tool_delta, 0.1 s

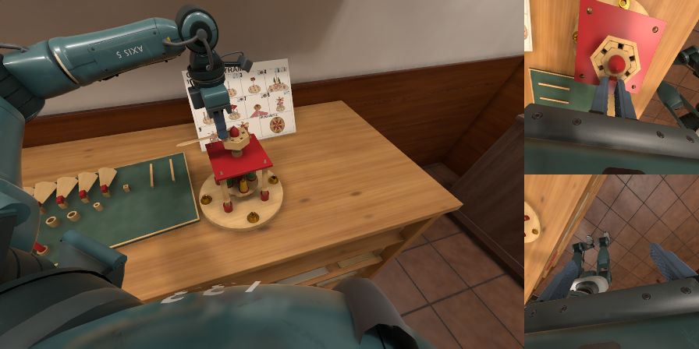R 402 21 138, 0 100 0, 92 0 -39, 110. L -97 293 429, 6 100 3, 37 1 -93, 11. Base. Head 23 46. Camera 556, 0 72 70, 100 0 0

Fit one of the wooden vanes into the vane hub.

L500500505500500500495 E499500
